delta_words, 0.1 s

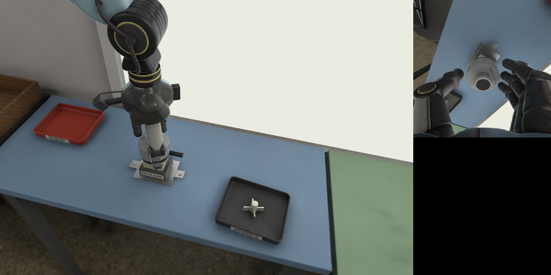R -100 500 464, 0 100 0, -28 0 96, 82, tips 0 -53 175, 30 51 178, 0 52 178, -30 51 178. Camera 605, 3 72 70, 100 -5 0

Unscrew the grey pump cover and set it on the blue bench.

R away 1 cw 23 open 1t500500500i500500500m500499500r500500500
